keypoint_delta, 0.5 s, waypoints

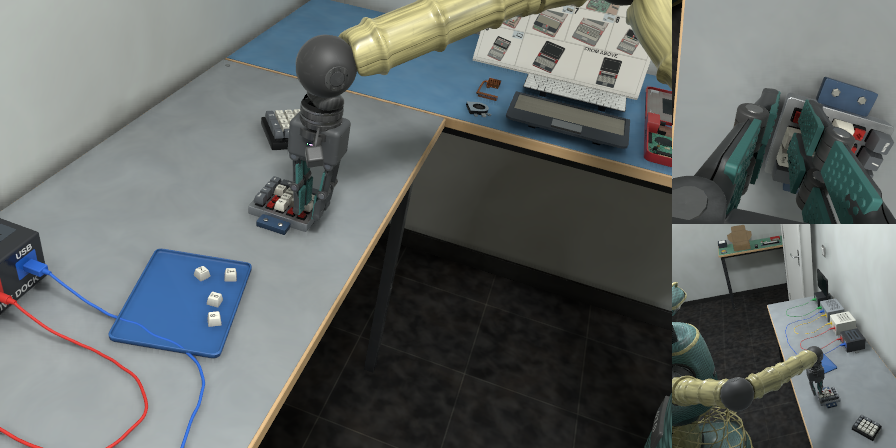R 23 616 889, -1 100 0, -93 -1 36, 20. Camera 670, 6 60 80, 100 -10 0

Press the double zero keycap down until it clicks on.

R504524498500500500500500500
